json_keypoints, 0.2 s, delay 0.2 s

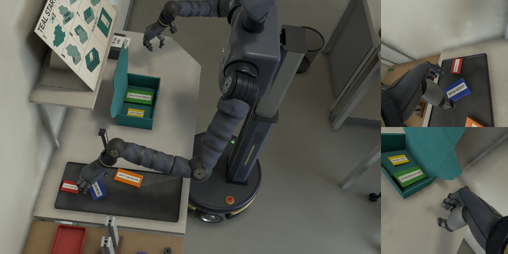R 426 -238 162, -16 -6 -99, 93 34 -17, 30, tips 15 24 124, 21 69 125, 4 69 125, -13 70 122, -27 71 109. L 569 452 92, 0 0 -100, -82 -57 0, 83, tips 15 2 125, 21 -96 125, 4 -96 125, -13 -97 122, -28 -97 106. Base. Camera 261 1092 1531, -3 -55 -83, -99 -10 10
{"right": {"points": [445.6, -231.2, 280.1, 403.1, -246.5, 166.2, 449.1, -229.6, 157.6], "thumb": [14.9, 24.2, 124.3], "index": [21.0, 69.0, 125.2], "middle": [4.5, 68.9, 125.3], "ring": [-12.9, 69.5, 121.7], "little": [-27.1, 71.4, 109.1]}, "left": {"points": [569.5, 451.8, 212.0, 527.0, 422.1, 92.1, 611.8, 481.0, 91.9], "thumb": [15.2, 2.2, 124.5], "index": [21.0, -95.8, 125.3], "middle": [3.8, -96.3, 125.2], "ring": [-12.6, -96.7, 121.8], "little": [-27.6, -96.7, 106.3]}, "base": [0.0, 0.0, 0.000]}

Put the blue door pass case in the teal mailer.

{"right": {"points": [445.5, -231.2, 280.2, 403.1, -246.4, 166.2, 449.1, -229.6, 157.7], "thumb": [15.1, 24.3, 124.3], "index": [21.1, 68.8, 125.1], "middle": [4.5, 68.4, 125.4], "little": [-27.2, 71.5, 109.1]}, "left": {"points": [568.9, 449.1, 164.7, 529.2, 421.4, 44.7, 608.4, 476.3, 44.6], "thumb": [15.2, -2.4, 125.0], "index": [21.0, -91.7, 125.8], "middle": [3.8, -93.8, 125.2], "ring": [-12.6, -92.7, 121.8], "little": [-27.7, -93.7, 107.3]}, "base": [0.1, 0.0, 0.000]}
